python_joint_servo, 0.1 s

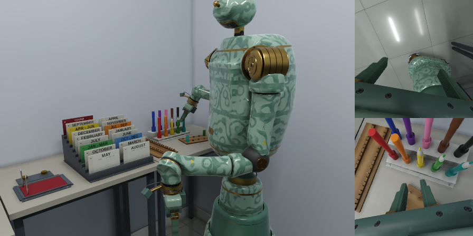R joints -39 13 62 121 75 -87 14, 153 -587 929, 44 -24 -86, -48 -88 0, 28. L joints 2 -1 2 98 39 -119 38, 355 247 775, 0 0 -100, 0 -100 0, 110. Torso joints 412. Base. Camera 474 1032 1321, -17 -96 -23, -98 18 -1
right.servo_j([-0.674, 0.235, 1.084, 2.110, 1.311, -1.522, 0.253])
right.gripper.move(0.028)
left.servo_j([0.042, -0.016, 0.034, 1.710, 0.688, -2.075, 0.667])
left.gripper.move(0.110)
torso.move(0.412)
base.move(0.000, 0.000, 0.000)

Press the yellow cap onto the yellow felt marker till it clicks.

right.servo_j([-0.744, 0.106, 1.138, 2.122, 1.351, -1.453, 0.094])
left.servo_j([0.042, -0.015, 0.033, 1.708, 0.687, -2.073, 0.667])
